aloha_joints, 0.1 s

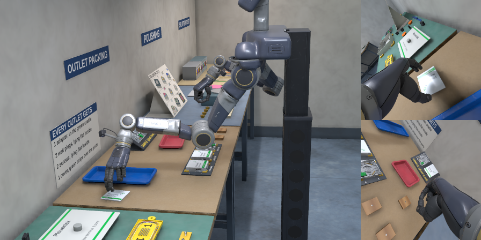R joints -69 -54 102 110 81 -81 -37, 346 -397 171, 1 0 -100, 87 49 0, 0, tips 17 39 105, 19 51 107, 6 43 69, -10 41 61, -21 40 55. L joints -3 39 20 61 -47 -84 68, 570 378 52, 0 0 -100, -13 -99 0, 78, tips 16 0 124, 23 -93 125, 6 -93 125, -10 -40 66, -22 -39 59. Torso joints 620. Base. Camera -10 1887 756, 20 -94 -28, -98 -19 -4
[-0.060, 0.685, 0.346, 1.069, -0.814, -1.471, 1.180, 0.81, 0.016, 0.000, 0.124, 0.023, -0.093, 0.125, 0.006, -0.093, 0.125, -0.010, -0.040, 0.066, -0.022, -0.039, 0.059, -1.209, -0.947, 1.781, 1.917, 1.414, -1.417, -0.654, 0.00, 0.017, 0.039, 0.105, 0.019, 0.051, 0.107, 0.006, 0.043, 0.069, -0.010, 0.041, 0.061, -0.021, 0.040, 0.055, 0.620, 0.000, 0.000, 0.000]

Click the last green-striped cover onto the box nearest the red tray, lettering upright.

[-0.041, 0.678, 0.344, 1.003, -0.814, -1.405, 1.210, 0.80, 0.015, 0.000, 0.124, 0.023, -0.093, 0.125, 0.006, -0.093, 0.125, -0.010, -0.040, 0.065, -0.021, -0.040, 0.059, -1.209, -0.947, 1.780, 1.917, 1.414, -1.417, -0.655, 0.00, 0.018, 0.042, 0.105, 0.020, 0.048, 0.107, 0.006, 0.043, 0.069, -0.010, 0.042, 0.061, -0.021, 0.040, 0.055, 0.620, 0.000, 0.000, 0.000]
